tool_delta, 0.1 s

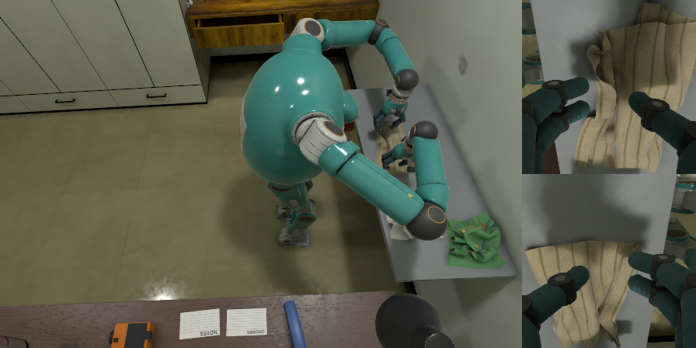R 456 938 615, -1 98 18, -100 0 -2, 34, tips 0 -26 145, 12 25 147, -12 25 146. L 465 937 797, 0 100 -2, 100 0 1, 34, tips 0 26 145, 12 -25 146, -12 -25 147. Base. Camera 1840, -4 85 53, 100 5 0

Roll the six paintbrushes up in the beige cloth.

R493505503500505500501t500499500i500501500m500501500 L506494503500500499501t500501500i500500500m500501500
